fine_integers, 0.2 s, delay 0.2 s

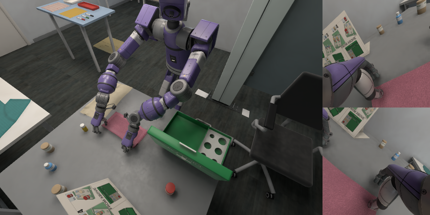R 661 -158 764, 0 0 -100, 99 11 0, 52, tips 15 13 125, 24 81 125, 6 80 125, -10 41 66. L 649 78 764, 0 0 -100, -99 -14 0, 35, tips 15 -22 124, 24 -71 126, 6 -71 125, -10 -40 66. Base. Camera 846 453 1648, -51 -35 -79, -58 82 1
66133,-15772,76387,-20910,-23436,30,5241,1477,1291,12451,2393,8054,12521,634,8012,12538,-1024,4058,6568,64902,7762,76417,-23683,20578,-5,3473,1514,-2160,12408,2372,-7119,12552,634,-7146,12502,-994,-4042,6604,0,0,0

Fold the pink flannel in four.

66854,-15676,79707,-20915,-23445,17,5251,1485,1297,12452,2321,8041,12570,647,7975,12530,-1026,4057,6578,65060,7735,80555,-23582,20685,-15,3454,1497,-2100,12420,2374,-7112,12554,637,-7138,12505,-995,-3974,6566,-6,0,0
